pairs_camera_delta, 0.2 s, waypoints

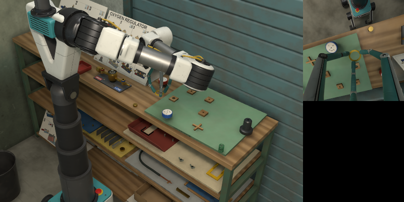R 42 -42 1799, -1 81 59, -2 -59 81, 37, tips 0 -22 199, 27 15 200, -20 12 200. Base. Camera 1971, 1 -81 -59

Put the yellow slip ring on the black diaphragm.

position x=-53 y=-33 z=+39 rotation rx=+0.1 ry=-0.1 rz=+0.1 grip=-15 thumb thumb_x=+0 thumb_y=+6 thumb_z=-1 index index_x=-10 index_y=-6 index_z=-2 middle middle_x=+10 middle_y=-7 middle_z=-3 | base forward=+0 left=+0 turn_left=+0.0
